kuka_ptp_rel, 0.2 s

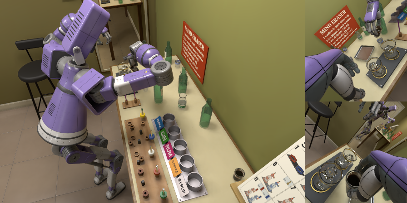R joints 132 42 -97 121 89 -49 11, 437 1 191, 9 1 -100, 33 94 4, 33, tips 16 21 124, 22 71 126, 4 69 125, -13 63 122. L joints 89 78 -31 109 108 -87 -20, 430 310 271, 0 0 -100, -61 79 0, 40, tips 15 -19 125, 24 -74 125, 6 -75 125, -10 -40 66. Torso joints 418. Base. Camera -255 -922 956, 49 54 -69, 71 -70 -4

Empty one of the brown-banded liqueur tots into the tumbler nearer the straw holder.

R: PTP_REL {A1 -3.06, A2 -6.16, A3 -0.10, A4 -5.09, A5 1.11, A6 0.44, A7 -6.21}
R: GRIP(18.8)
R: SET_thumb({thumb_x -1.5, thumb_y 2.0, thumb_z -1.7})
R: SET_index({index_x -0.5, index_y -1.2, index_z 0.1})
R: SET_middle({middle_x 0.4, middle_y -3.0, middle_z 0.6})
R: SET_ring({ring_x 0.0, ring_y -1.9, ring_z 0.0})
L: PTP_REL {A1 0.00, A2 0.03, A3 0.02, A4 0.05, A5 0.02, A6 0.01, A7 0.03}
L: GRIP(40.6)
